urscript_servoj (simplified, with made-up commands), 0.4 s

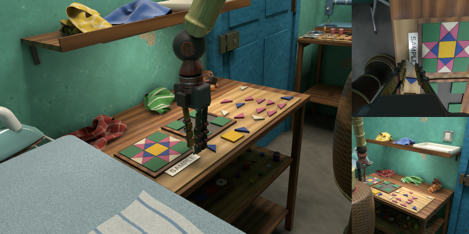R joints -45 28 35 88 2 28 -53, 426 402 828, -1 1 -100, 99 12 -1, 26. Torso joints 261. Camera -150 893 1273, 72 -54 -43, -63 -77 -9
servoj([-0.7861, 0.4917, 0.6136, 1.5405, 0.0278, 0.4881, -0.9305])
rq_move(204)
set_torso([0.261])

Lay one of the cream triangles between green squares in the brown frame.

servoj([-0.6169, 0.4462, 0.6364, 1.5934, 0.0126, 0.4570, -1.0865])
rq_move(215)
